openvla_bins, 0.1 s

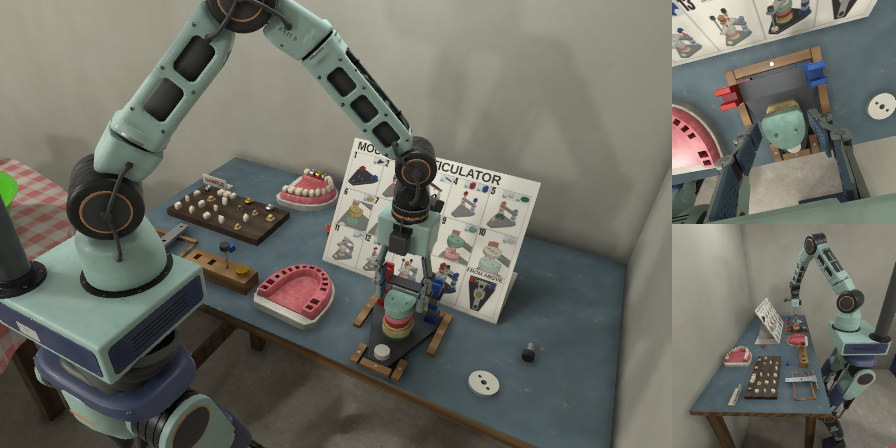R 125 134 953, -1 83 55, 88 26 -38, 70. Base. Camera 1586, 1 -83 -56

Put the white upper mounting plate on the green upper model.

131 124 122 128 131 130 130 128 128 128
